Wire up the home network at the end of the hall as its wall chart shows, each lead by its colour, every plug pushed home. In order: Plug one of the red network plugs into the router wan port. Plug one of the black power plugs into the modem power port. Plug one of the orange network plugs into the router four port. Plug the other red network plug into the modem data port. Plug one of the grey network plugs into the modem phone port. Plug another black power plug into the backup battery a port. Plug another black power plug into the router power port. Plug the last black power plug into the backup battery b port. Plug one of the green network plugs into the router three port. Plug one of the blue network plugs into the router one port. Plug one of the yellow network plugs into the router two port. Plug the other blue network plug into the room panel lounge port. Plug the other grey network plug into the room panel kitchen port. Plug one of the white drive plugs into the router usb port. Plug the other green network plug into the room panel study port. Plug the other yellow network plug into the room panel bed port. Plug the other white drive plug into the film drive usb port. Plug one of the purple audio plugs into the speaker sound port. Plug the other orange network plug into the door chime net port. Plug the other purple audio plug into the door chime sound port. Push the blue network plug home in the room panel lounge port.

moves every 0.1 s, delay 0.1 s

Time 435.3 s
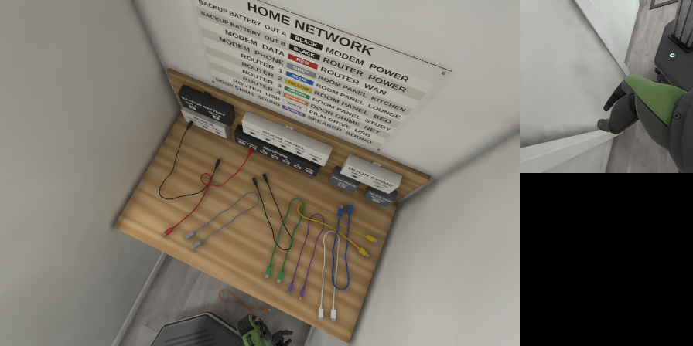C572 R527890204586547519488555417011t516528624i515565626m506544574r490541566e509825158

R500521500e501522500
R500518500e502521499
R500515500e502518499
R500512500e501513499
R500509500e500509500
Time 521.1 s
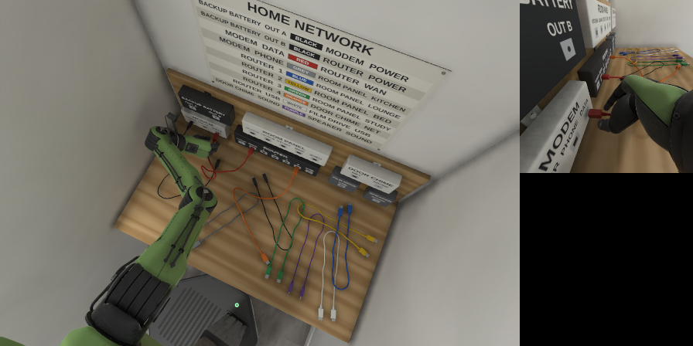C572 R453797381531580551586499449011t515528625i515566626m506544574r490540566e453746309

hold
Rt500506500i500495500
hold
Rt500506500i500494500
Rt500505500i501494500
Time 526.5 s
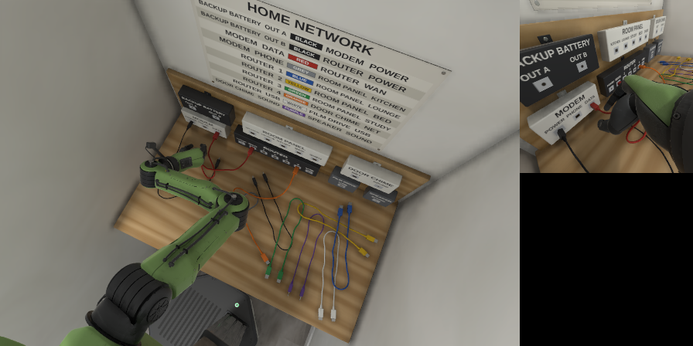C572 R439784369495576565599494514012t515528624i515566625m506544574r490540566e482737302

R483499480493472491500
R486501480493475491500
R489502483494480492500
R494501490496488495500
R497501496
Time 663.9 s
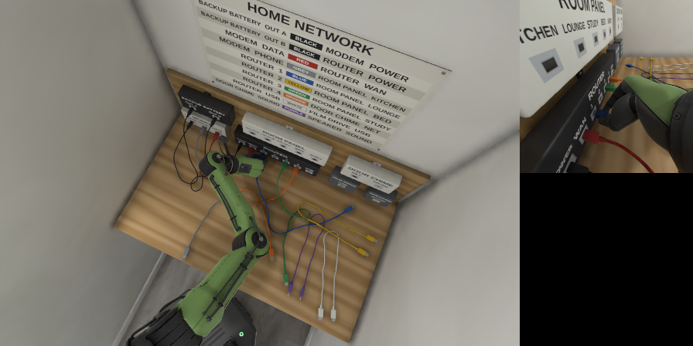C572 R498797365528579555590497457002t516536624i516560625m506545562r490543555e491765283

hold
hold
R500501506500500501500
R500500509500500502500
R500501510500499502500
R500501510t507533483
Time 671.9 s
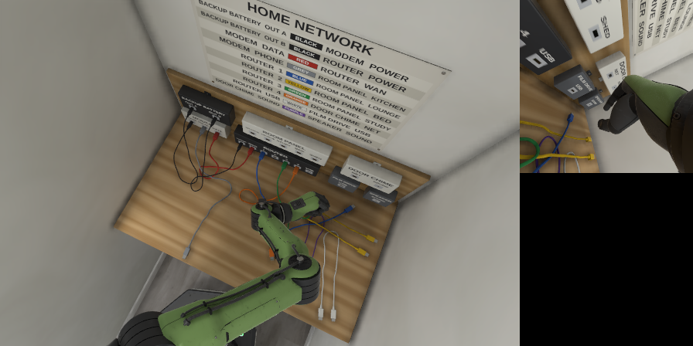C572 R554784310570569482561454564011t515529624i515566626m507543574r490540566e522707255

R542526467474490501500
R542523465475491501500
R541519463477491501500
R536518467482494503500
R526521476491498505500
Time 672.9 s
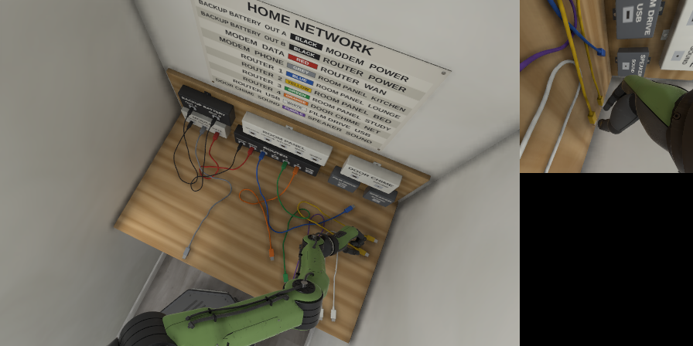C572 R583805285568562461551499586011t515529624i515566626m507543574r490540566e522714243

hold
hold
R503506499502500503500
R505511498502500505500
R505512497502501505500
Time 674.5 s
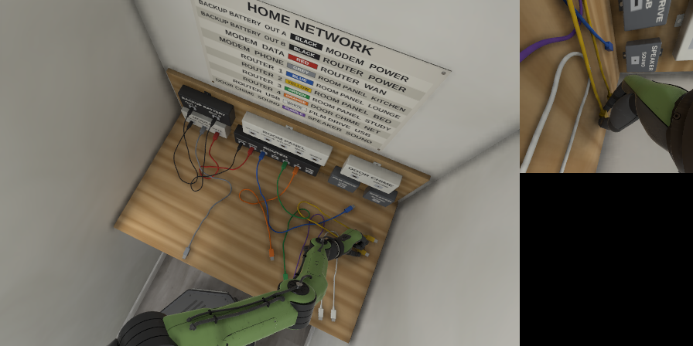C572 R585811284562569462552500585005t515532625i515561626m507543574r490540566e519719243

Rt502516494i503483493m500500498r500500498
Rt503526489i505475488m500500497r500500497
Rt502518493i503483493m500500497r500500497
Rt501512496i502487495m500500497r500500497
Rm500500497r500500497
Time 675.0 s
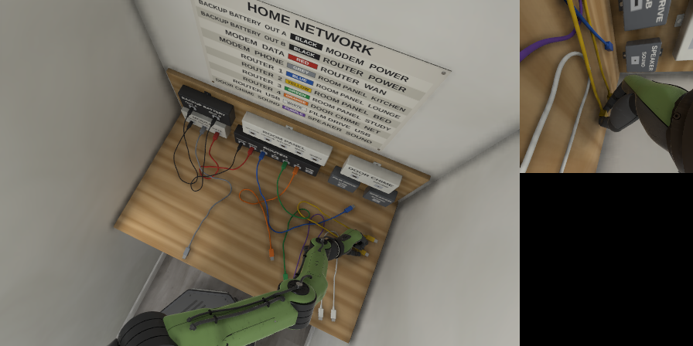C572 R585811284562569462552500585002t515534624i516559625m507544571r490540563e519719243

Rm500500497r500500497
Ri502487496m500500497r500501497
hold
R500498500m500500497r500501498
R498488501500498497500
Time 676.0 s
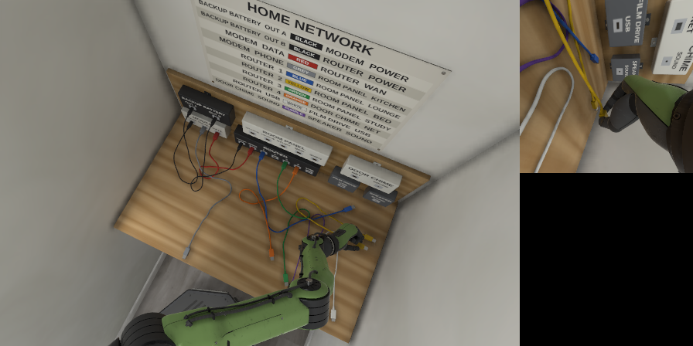C572 R580799289570564468544495590003t515534624i516559626m507544563r490543556e526705246

R460477544503490497500t503524490i505476489
R457478542503489498500t504527489i505474488
R455479538502488499500t503524490i503477489
R452481535501487500500t503522492i504479491
R449484533499486501500t503519493i503481492
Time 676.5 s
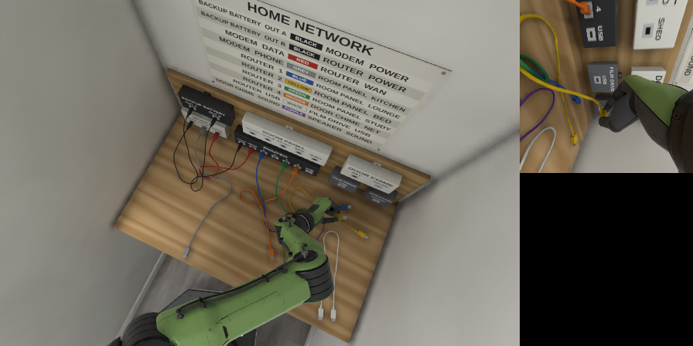C572 R556785314578561488523489597003t515534624i517559625m507545563r490543556e524691263

R447488532498484502500t503512496i500488495r500501499
R445492530495482504500t504512496
R446497526494481506500
R460501518494484506500t504514496i502486495
R474504512494488504500t503513496i502487496
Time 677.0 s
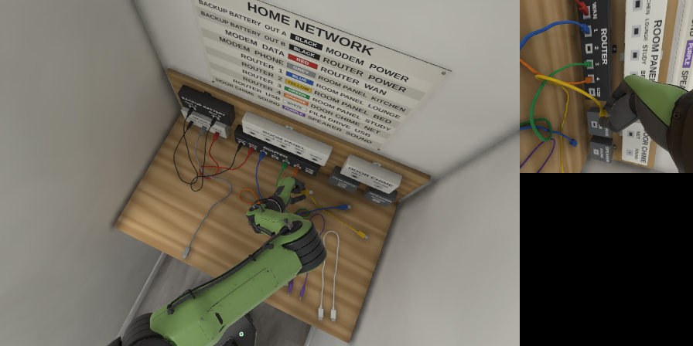C572 R528780330574567508493496600003t515534624i516559625m507545563r490544555e517681277

R482505508495491504500r500500501
R484505507495493504500e497499503
R488503505496495502500e501502498
R494502502498498501500e502502497
R497500501500499501500e495495507
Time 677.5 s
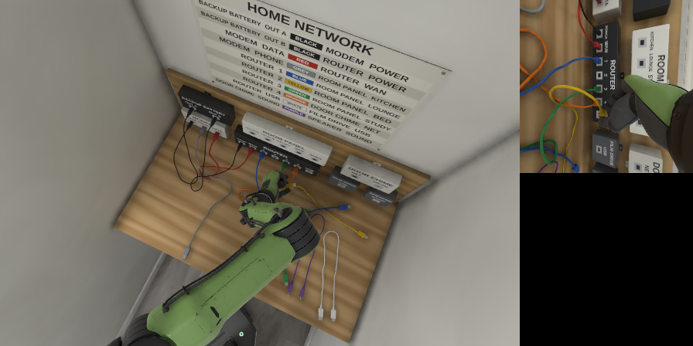C572 R520782334569571512480504598003t516534624i516559626m507545563r490544556e516681279

R498500501500499501500e491493512
R498500501e493494509
Re498499502
R498501500499499500500
R495501501498498501500e504503495
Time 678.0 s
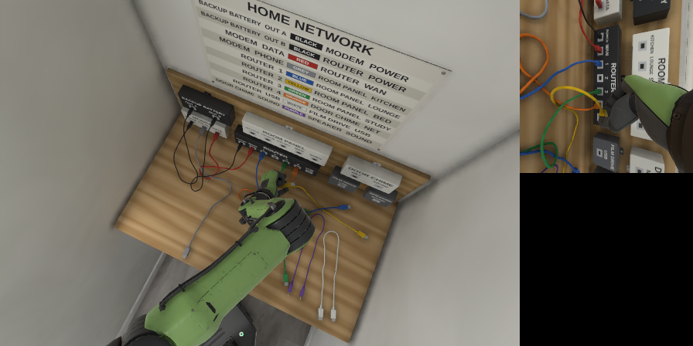C572 R519783334568572512478504598003t516534624i516559626m507545563r490544556e513679282

R494501503498497501500e505504494
R493502504498497501500e505504494
R490504506496494503500e504504494
R487506508494491504500e504504495
R486506509493488505500e502502498
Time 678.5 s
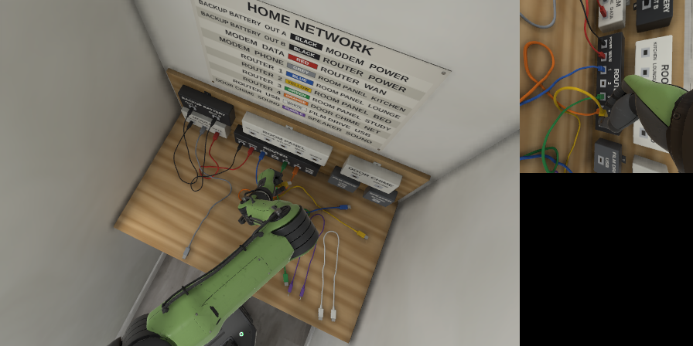C572 R515784336565574514472508596003t516534624i516559626m507545563r490544556e515680280

R485506508493488505500
R486506508493487505500
R488507508493487506500
R491506508494487506500
R493505507495486506500
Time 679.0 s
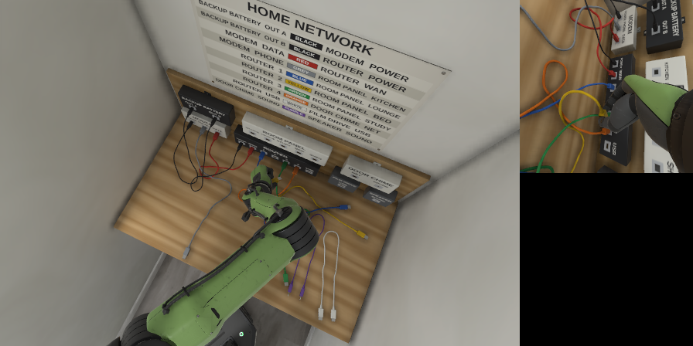C572 R508788340555582517450516585003t516534624i516559626m507545563r490544556e515680280

R495503506496486506500t503515495i502484494
R497502505496486506500t503518494i503481493
R498502504498486506500t503521492i503479491
R498502504499485505500t503524490i503476489
R499502503501484505500t504527489i504474488
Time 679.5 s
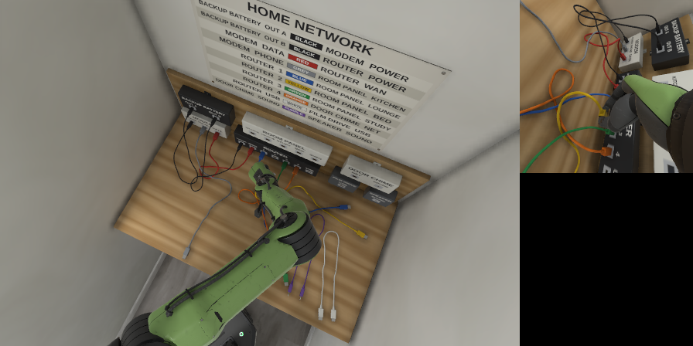C572 R505790344539589524426515566003t516534624i516559625m507545563r490544556e517685275

R499502502504484505500t504528488i505473487
R498503502506486504500
R498504502508488502500
R498507506511490500500
R499509509513493498500
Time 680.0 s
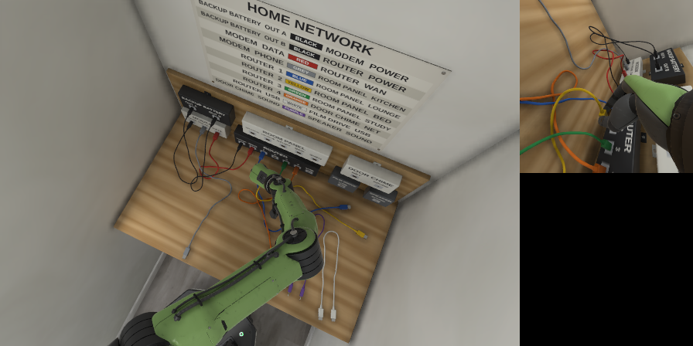C572 R503792346526587541411505545002t516534624i516559625m507545563r490544556e520696267

R503511514514497498500
R507511516513499498500t503524490i505476489
R505508511508500499500t503526489i505474488
R501503504503500499500t503524490i505476489
Rt502516495i503483494r500500499
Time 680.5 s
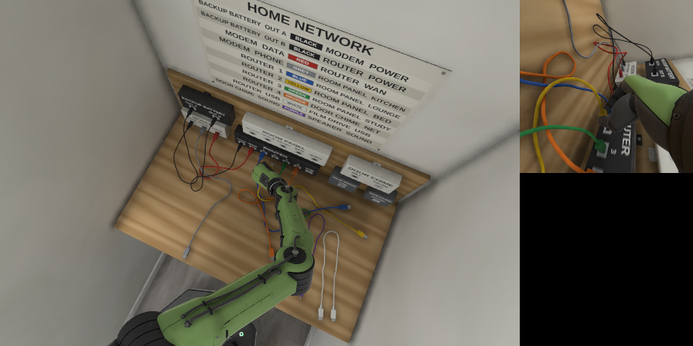C572 R505796352526577559409499542002t516534624i516559625m507545563r490544556e517709262

R500500500t501512497i502488496
Rt501512496
R502503504503500500500
R503505508505500499500
R502504506504501499500
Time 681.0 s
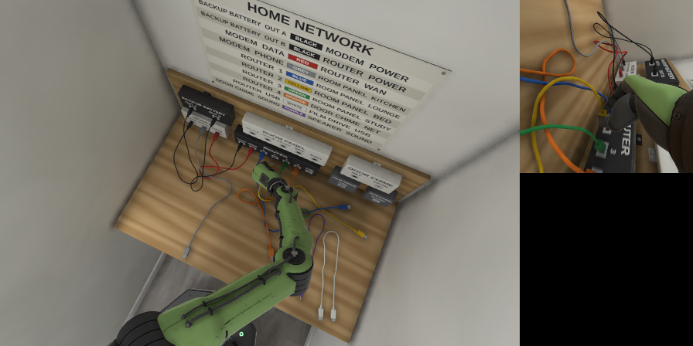C572 R506796354526575561409498542003t516534624i516559626m507545563r490544555e515712261

R501502503
hold
hold
hold
hold
R501500503503497498500
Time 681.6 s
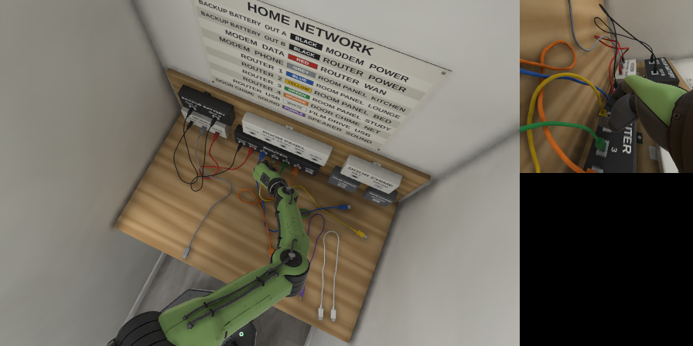C572 R506797355527573563409498542003t516534624i516559626m507545563r490544555e515714261

R502500506506495497500
R502501505
R501500502502499499500
hold
hold
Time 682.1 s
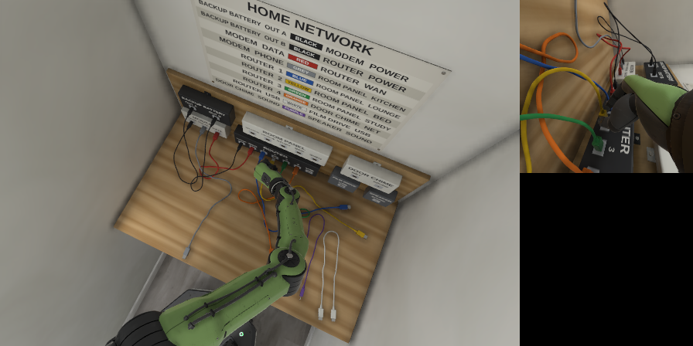C572 R507797357526569568408498538003t516534624i516559626m507545563r490544555e513716261

hold
R501500501
R502500502
R502501503501500499500
R502501504502500499500
R502500504503501499500
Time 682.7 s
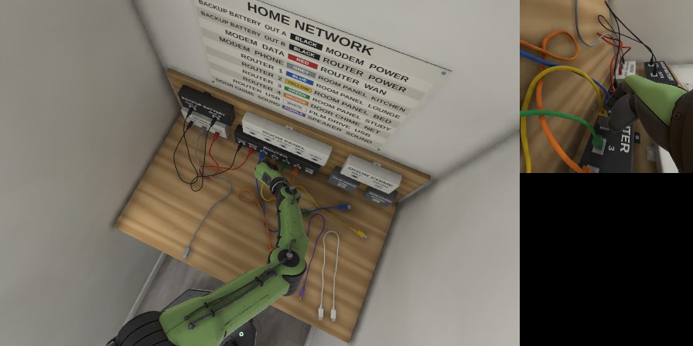C572 R508797358527567569408498538003t516534624i516559626m507545563r490544555e512717262

R501500504
R501501502
R501501502501500500500t501515495i503484494r500499501
Rt501518494i503481493
Rt502521492i504479491
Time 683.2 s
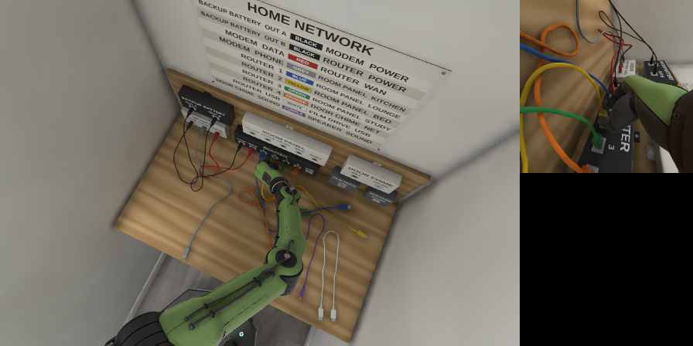C572 R508798359528566570408498539003t516534624i516559626m507545563r490543555e511719262

R501499501t503527488i505473487
R502499502501500499500t504535482i505465480
R503499502t503536482
R504499504502500499500
R505500505502501499500i507465480
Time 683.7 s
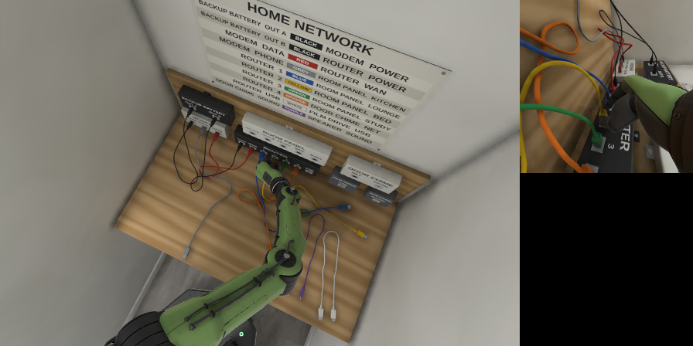C572 R509797359528565571408498538002t516535624i516559625m507545563r490543556e511719262

R504500504502501499500
hold
hold
R505500504501501499500
R506500505502501499500
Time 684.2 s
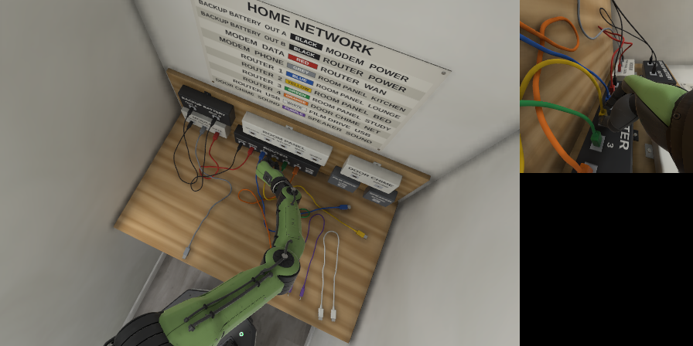C572 R509797360528563572408497538002t516535624i516559625m507545563r490543556e510720263

R507500506503501498500
R508500507
hold
R507500504
hold
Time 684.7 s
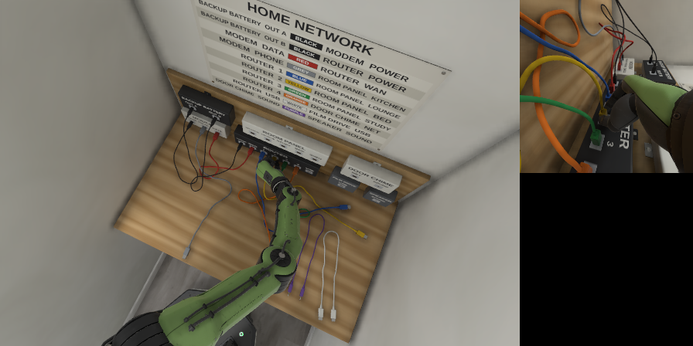C572 R510797361529561574408497539002t516536623i516559625m507545563r490543556e508722263

hold
R505500503t502526488i505471486
R504500502t501509497i502489497
Rt500499500i500501500
Rt500498500i499502500
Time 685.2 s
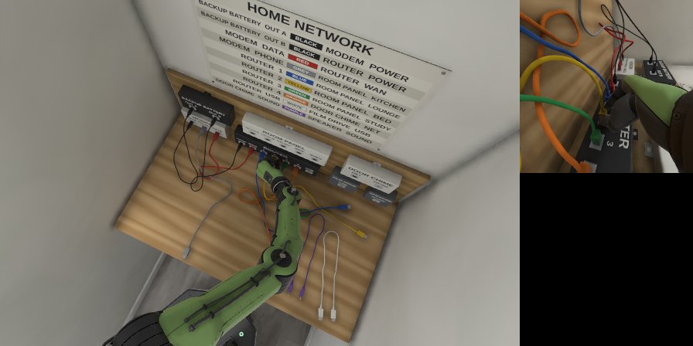C572 R510797361529561574408498539002t517535623i517561626m507545563r490543556e508721263

Rt499496500i499502499
R502501501500500500500t499495500i499501499
R501500500
R500499499
R500493496497498500500
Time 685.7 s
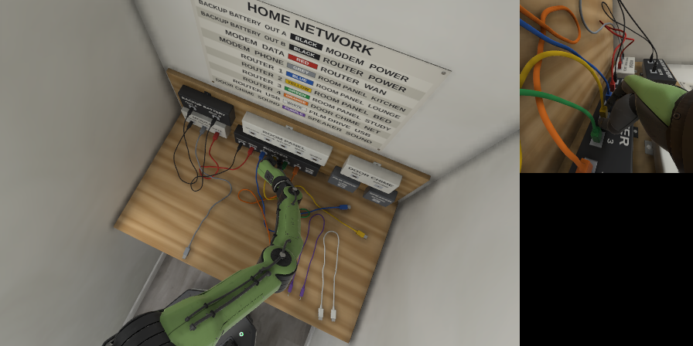C572 R511797361530561574408498539009t516532623i515566625m507545563r490543556e508721263

R499486491493495501500t501498501i501499500
R497480485489491502500t501499500
R493478481487488504500m500500501
R488479480488485507500t499500500m500499505r500498505
R483481481491484510500t499499501i499500500m500498507r500499505
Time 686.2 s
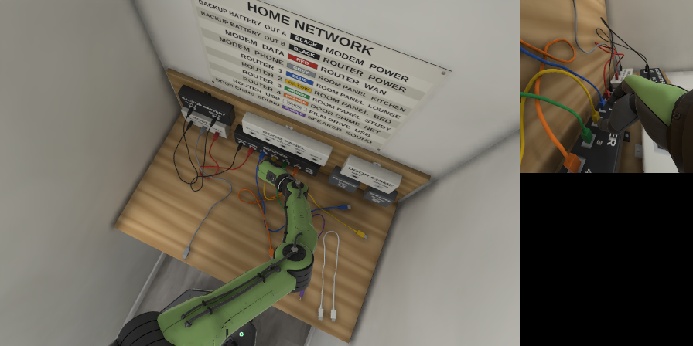C572 R507789354514574565403498523010t516529623i516565625m507544564r490542557e518704265

R466488487495488509500t499499501m499499507r500499505
R449494494498493507500m500498504r500499505
R439497496500495505500m500500502r500499505
R438496495501496504500m500500502
R438493493501497504500
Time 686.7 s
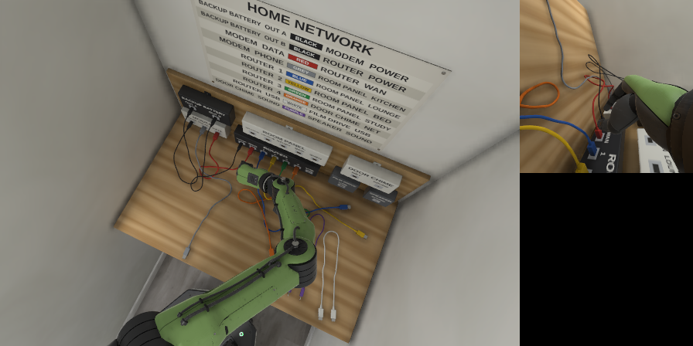C572 R481785349496578563401487509010t516528624i515565626m507542571r490540565e518702266

R440491490501499504500m500500502
R444489487502500503500m500501502
R447487485502500503500
R451485485502500502500
R456485485502501501500
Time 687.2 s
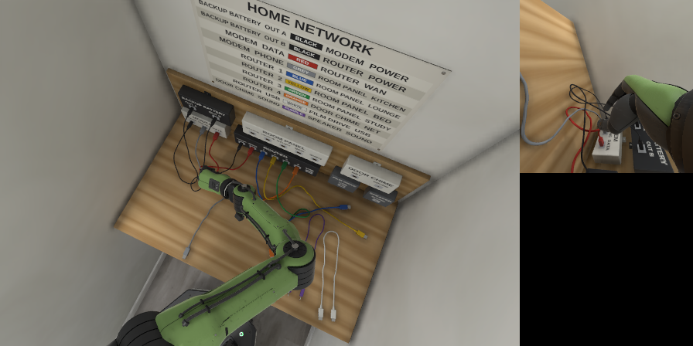C572 R454780343492576565402482508011t516528624i515565626m507543574r490540566e518704265

R461484486502503500500
R467484486503505500500
R476487489503506499500
R485491492502507498500
R489492494502507497500
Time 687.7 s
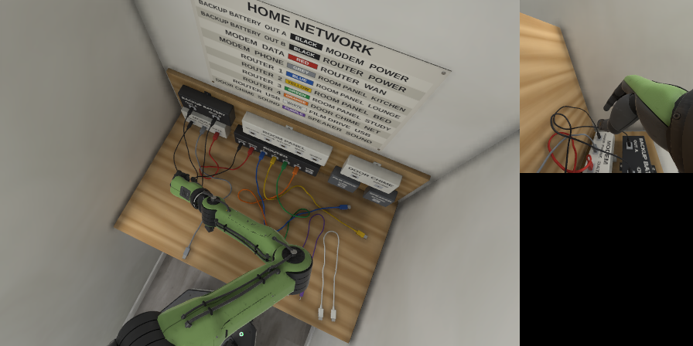C572 R437772337499572569403484516011t516528624i515565626m507543574r490540566e516711262

R492494494501509496500
R503501494499516492500
R513509495497522487500
R520518495494521485500
R521523494492518487500
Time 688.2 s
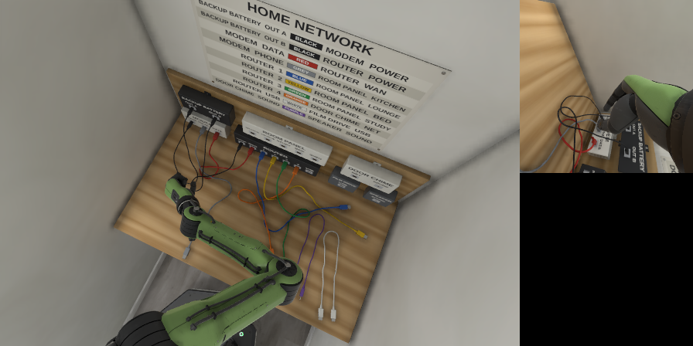C572 R440773334527572564409498541011t516528624i515565626m507543574r490540566e511723256

R515516497494510492500
R505505499
R501501500
hold
hold
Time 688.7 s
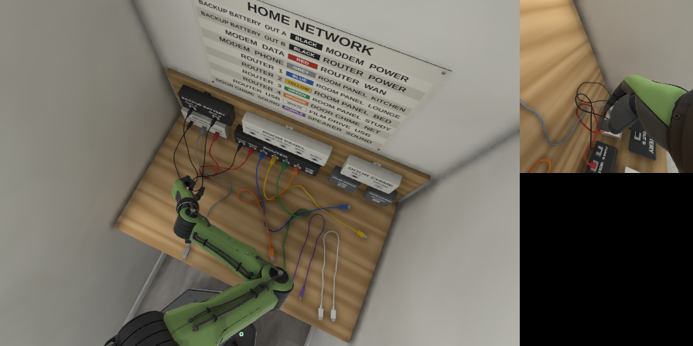C572 R445779332542572555415510552011t516528624i515565626m507543574r490540566e505731252

R500503500
R500506500e499507500
R500507500e500508501
hold
hold
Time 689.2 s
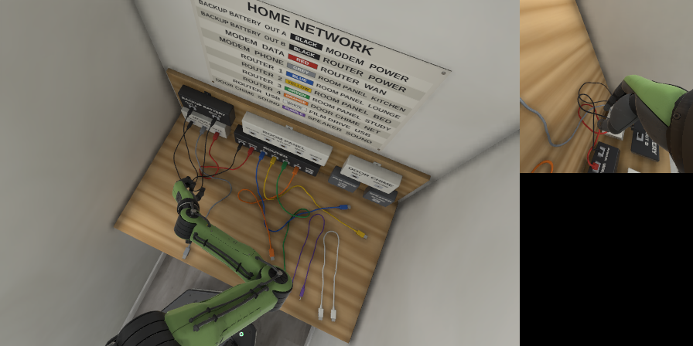C572 R445781332542572555415510552011t516528624i515565626m507543574r490540566e505733252

hold
hold
B500500499
B500500492
B500500480
R501499500500501500500 B500500467
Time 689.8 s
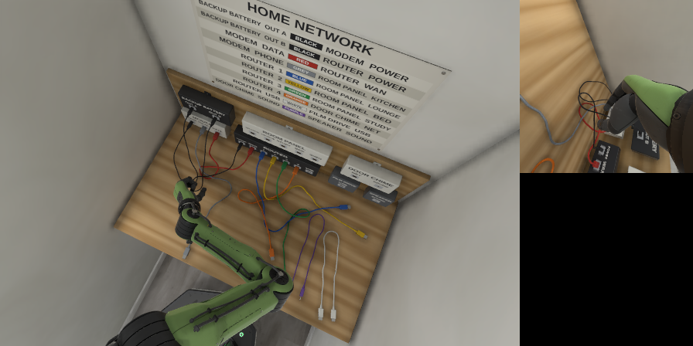C572 R447781332543572554416510553011t516528624i515565626m507543574r490540566e506733252

B500500457
B500500447
R501500499 B500500439
B500500431
B500500426
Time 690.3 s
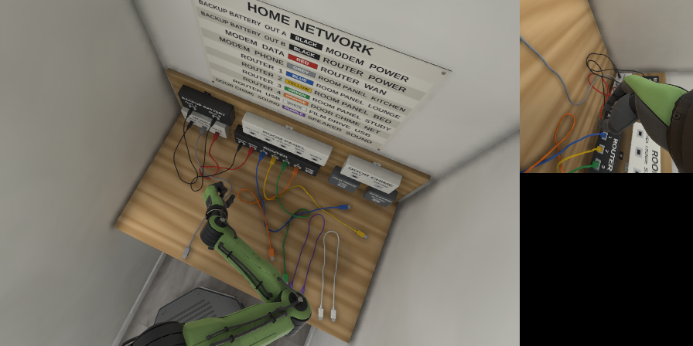C572 R475781326552572545428510568011t516528624i515565626m507543574r490540566e516733238

B500500422
B500500420
B500500420
B500500421
B500500425
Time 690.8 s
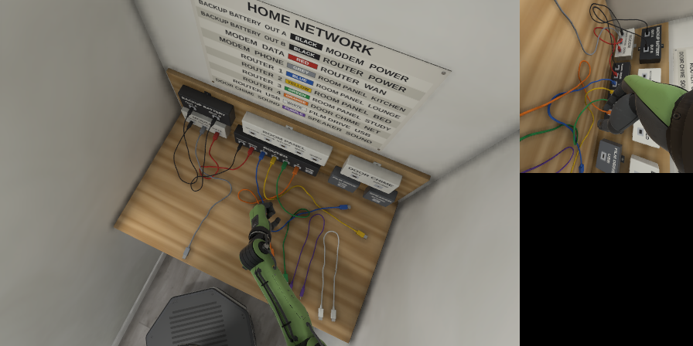C572 R516781304564572526453510588011t516528624i515565626m507543574r490540566e529732205

B500500431
B500500437
B500500446
B500500456
B500500467
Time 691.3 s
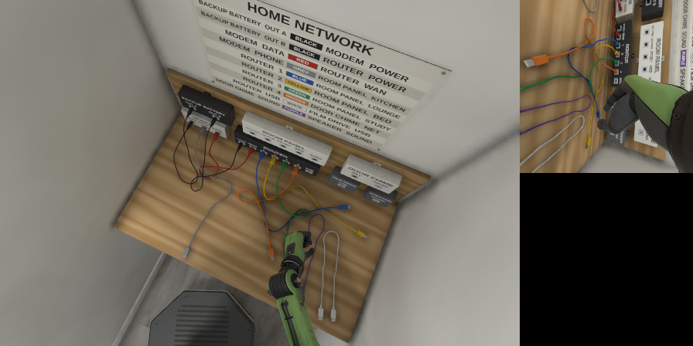C572 R540781281568572512473510596011t516528624i515565626m507543574r490540566e531732182

R499500501 B500500477
B500500489
R499500502 B507500498
B521500501
B536500501
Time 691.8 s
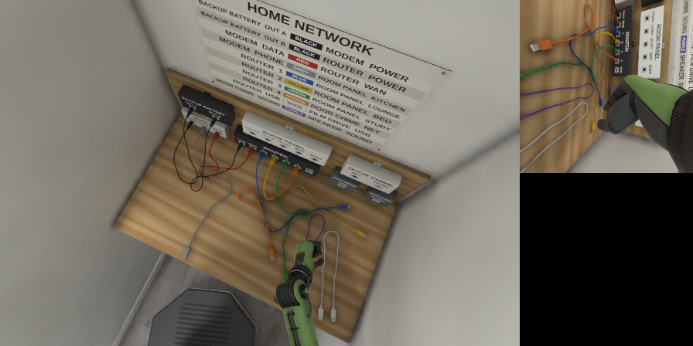C572 R544780280569572509477509597011t516528624i515565626m507543574r490540566e530733182

B541500500
B537500501
B523500500
B508500505
B499500519
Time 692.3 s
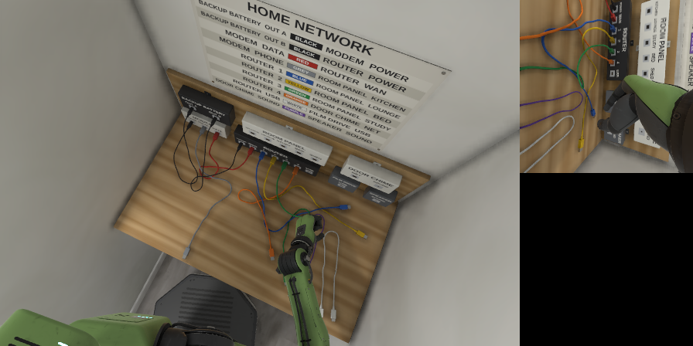C572 R546782297568572508477510597011t516528624i515565626m507543574r490540566e532733197

B498500538
R499500502500499500500 B500500552
R499501505 B500500555
R499501503 B500500547
B500500530
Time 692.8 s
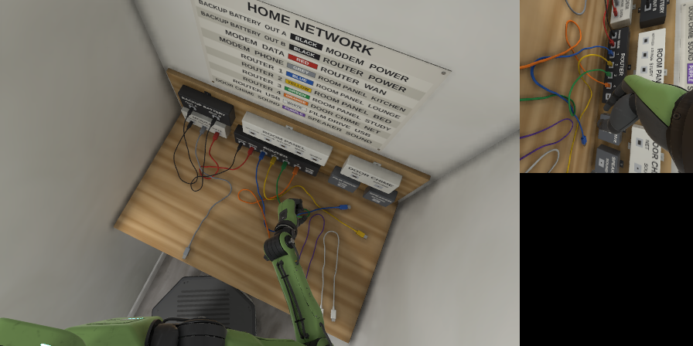C572 R530781313566572520462510592011t516528624i515565626m507543574r490540566e532733210

hold
R501499498500500500500
hold
hold
R500500500
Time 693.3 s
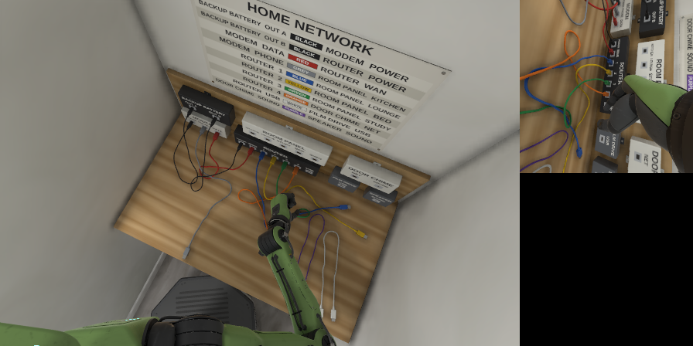C572 R526781316566572522459510591011t516528624i515565626m507543574r490540566e531733216

hold
hold
hold
R511500504501502499500
R524500508501504498500
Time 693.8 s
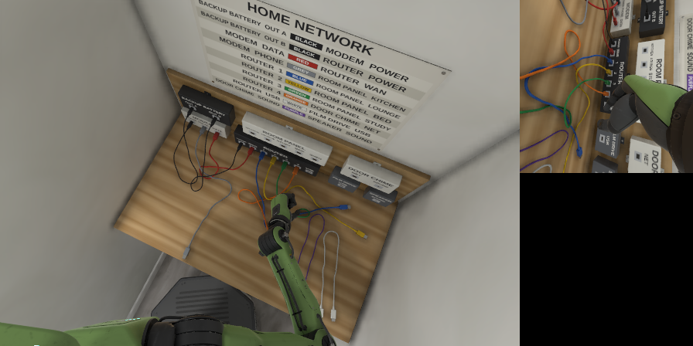C572 R528781316566572522460510591011t516528624i515565626m507543574r490540566e532732216

R538502512502506498500
R548506515503509499500
R554512515503513501500
R557518513504515503500
R553525509504516505500
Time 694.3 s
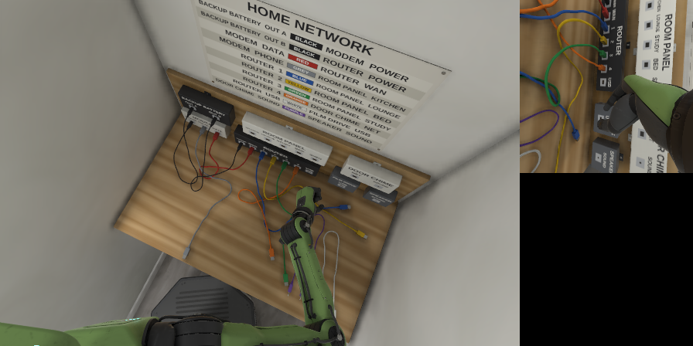C572 R550785322569571513475506597011t516528624i515565626m507543574r490540566e535729221

R548531504504516507500
R534533501503511506500
R521530500502505504500
R511525499501502502500
R507518499500501501500
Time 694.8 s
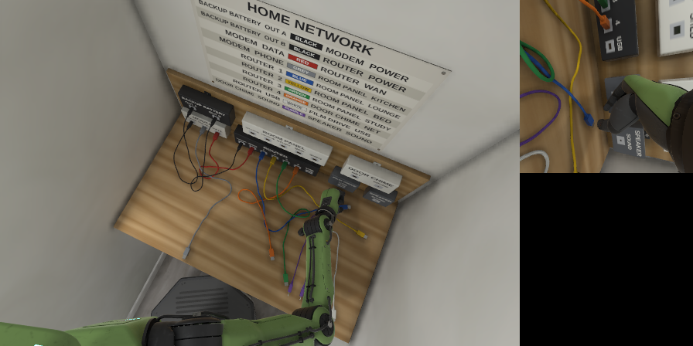C572 R569803322563577504494500600011t516528624i515565626m507543574r490540566e529735230

R503509500
R501502500
hold
hold
R501507500500501501500
R502513500500503502500
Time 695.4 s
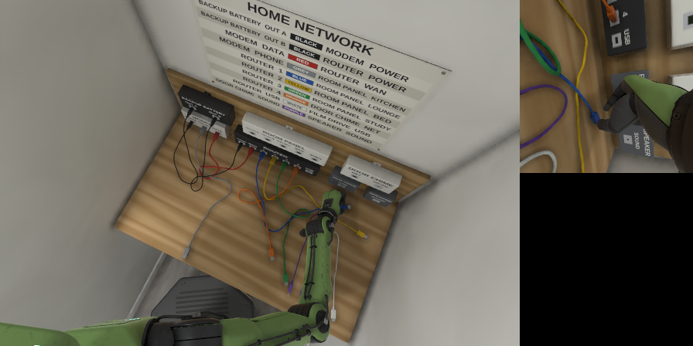C572 R570805322563578503495500600011t516528624i515565626m507543574r490540566e528736231

R503514500500503502500
R503510500
R502507499
R502505500500500500500
hold
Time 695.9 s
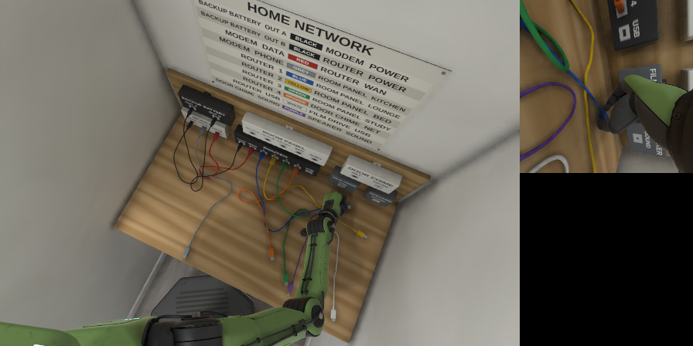C572 R571811322561579501498500600011t515528624i515565626m507543574r490540566e525739235

hold
hold
Rt500505500i500495500
hold
Ri501494500
